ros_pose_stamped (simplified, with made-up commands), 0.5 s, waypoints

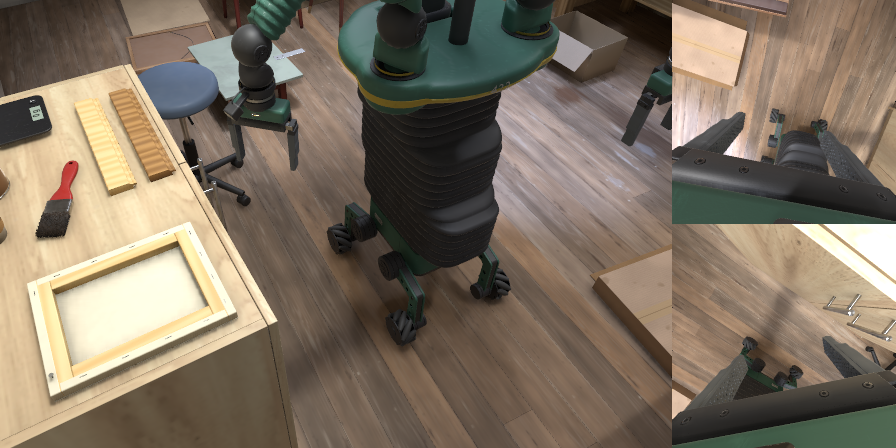R 154 -578 918, 0 0 -100, -68 -74 0, 110. L 485 180 944, 0 0 -100, 0 -100 0, 110. Base. Camera 992 -840 1653, -60 31 -74, 46 89 -1
right_pose: {position: {x: 0.1541, y: -0.5784, z: 0.9175}, orientation: {x: -0.932, y: 0.363, z: 0.001, w: 0.000}}
right_gripper: {position: 0.1097}
left_pose: {position: {x: 0.4851, y: 0.1801, z: 0.9441}, orientation: {x: -1.000, y: 0.000, z: 0.001, w: 0.001}}
left_gripper: {position: 0.1100}
base: {forward: 0.0000, left: 0.0000, turn_left: 0.000}

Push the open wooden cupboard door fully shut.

finished: true
